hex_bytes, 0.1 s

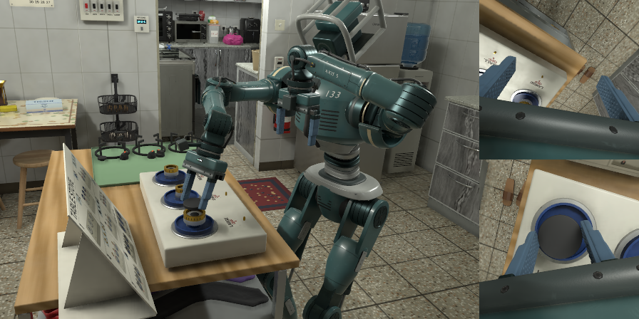R -98 488 986, -26 92 -29, -75 0 66, 57. L 166 336 1103, 0 100 0, 62 0 -79, 110. Base. Camera 632, 1 35 94, 100 -4 0

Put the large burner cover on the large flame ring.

8008008008008008008FE800800800800800800000800800800
